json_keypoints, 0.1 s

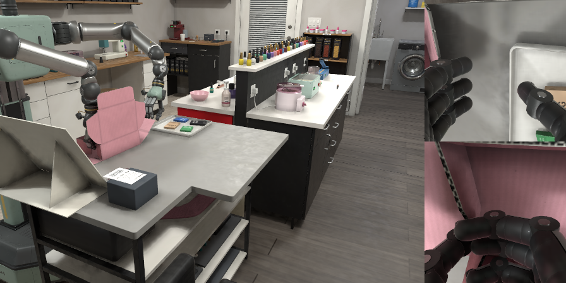R 556 -76 41, 0 -1 -100, -3 100 -1, 0, tips 0 -15 140, 23 -19 113, 0 -13 123, -23 -18 109. L 587 288 76, 6 -42 -91, 13 90 -41, 45, tips 0 32 145, 23 -31 147, 0 -31 147, -23 -31 147. Base. Camera 1583 -1079 588, -41 84 -36, 90 44 1
{"right": {"points": [555.6, -74.5, 161.3, 556.3, -85.8, 41.4, 555.8, -65.8, 41.2], "thumb": [0.0, -14.6, 140.2], "index": [23.0, -19.5, 113.0], "middle": [0.0, -13.1, 122.7], "ring": [-23.0, -18.1, 108.7]}, "left": {"points": [579.7, 338.2, 184.8, 591.5, 317.5, 62.7, 582.7, 258.5, 89.3], "thumb": [0.0, 32.1, 145.1], "index": [23.0, -30.8, 146.6], "middle": [0.0, -30.9, 146.6], "ring": [-23.0, -30.8, 146.8]}, "base": [0.0, 0.0, 0.000]}

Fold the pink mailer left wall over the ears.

{"right": {"points": [552.4, -77.4, 151.6, 552.2, -87.7, 31.6, 551.7, -67.7, 31.6], "thumb": [0.0, -7.2, 136.9], "index": [23.0, -14.0, 121.8], "middle": [0.0, -15.2, 122.9], "ring": [-23.0, -13.8, 116.8]}, "left": {"points": [578.1, 324.0, 161.2, 589.9, 297.5, 41.0, 581.8, 244.0, 67.0], "thumb": [0.0, 28.1, 145.1], "index": [23.0, -28.8, 146.6], "middle": [0.0, -28.0, 146.6], "ring": [-23.0, -28.1, 146.8]}, "base": [0.0, -0.1, 0.000]}
